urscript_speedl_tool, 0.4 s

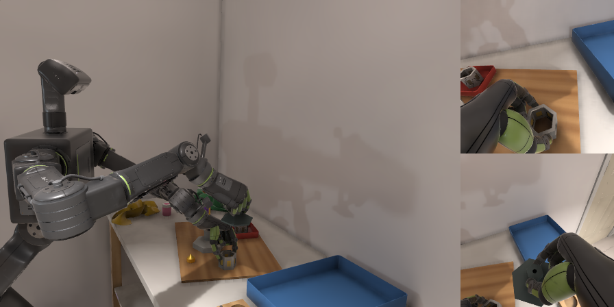R 26 321 914, 16 83 54, 95 1 -30, 10, tips 15 31 123, 16 67 125, 6 45 62, -10 43 56, -22 42 50. L 5 519 1046, 28 90 -32, -75 1 -66, 28, tips 15 -17 124, 15 -76 125, 6 -44 70, -10 -40 61, -21 -40 55. Base. Camera 569, 1 18 98, 100 -3 0

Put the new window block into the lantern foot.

speedl(in_tool([0.000, 0.000, 0.000, 0.00, 0.00, 0.00]), a=5) # right
rq_move(255) # right
set_thumb([0.000, 0.000, 0.000]) # right
set_index([0.000, 0.000, 0.000]) # right
set_middle([0.000, 0.000, 0.000]) # right
set_ring([0.000, 0.000, 0.000]) # right
set_little([0.000, 0.000, 0.000]) # right
speedl(in_tool([0.008, -0.001, -0.016, 0.00, 0.00, 0.00]), a=5) # left
rq_move(219) # left
set_thumb([0.000, 0.000, 0.000]) # left
set_index([0.000, 0.000, 0.000]) # left
set_middle([0.000, 0.000, -0.008]) # left
set_ring([0.000, 0.000, -0.005]) # left
set_little([-0.002, -0.001, -0.007]) # left
set_base([0.000, 0.000, 0.000])
